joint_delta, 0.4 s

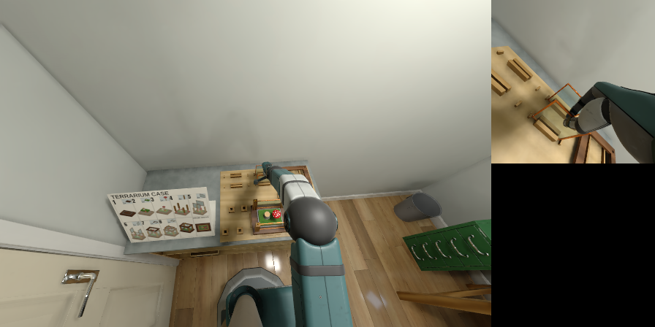R joints -86 64 76 2 -6, 99 690 955, 6 0 -100, -1 100 0, 0, tips 15 41 124, 17 54 125, 7 44 66. Torso joints 816. Base. Head 85 56. Camera -54 245 1755, 5 56 -83, 100 -9 0

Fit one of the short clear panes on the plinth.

R500415535550500501t501511496i501490496m500500497 B500500500
